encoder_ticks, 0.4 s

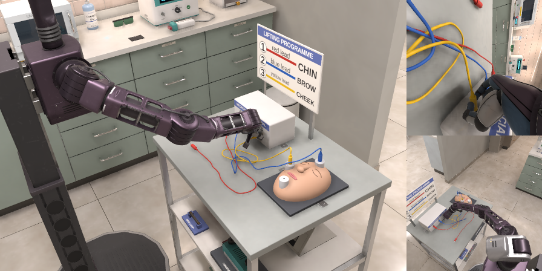R joints 55 35 -63 47 109 -46 -130, 639 -223 39, 67 -3 -74, -14 98 -16, 2, tips 19 28 89, 15 48 91, 6 38 53, -8 35 47, -18 35 43. Torso joints 735. Base. Camera -94 -1254 938, 36 74 -57, 87 -48 -8
2673,2450,1333,2586,3286,1523,570,2,19,28,89,15,48,91,6,38,53,-8,35,47,-18,35,43,735,0,0,2048

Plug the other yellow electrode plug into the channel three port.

2682,2433,1340,2551,3291,1513,549,0,17,45,81,20,31,80,6,38,53,-8,35,48,-18,35,43,735,0,0,2048
